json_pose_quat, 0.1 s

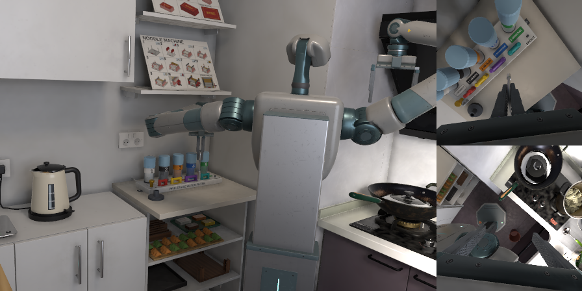R 176 -329 569, 0 0 -100, -13 -99 0, 128. L 553 493 176, -3 -1 -100, 28 -96 0, 8. Base. Camera -1409 -33 651, 96 21 -19, 23 -97 6
{"right": {"position": [0.176, -0.329, 0.569], "rotation": [0.002, 0.998, -0.065, -0.002], "gripper": 0.128}, "left": {"position": [0.553, 0.493, 0.176], "rotation": [0.004, 0.990, 0.143, -0.017], "gripper": 0.008}, "base": [0.000, 0.000, 0.000]}

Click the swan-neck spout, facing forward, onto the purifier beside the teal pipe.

{"right": {"rotation": [0.001, 0.998, -0.065, -0.002]}, "left": {"position": [0.622, 0.456, 0.171], "rotation": [0.006, 0.961, 0.275, -0.017], "gripper": 0.000}}
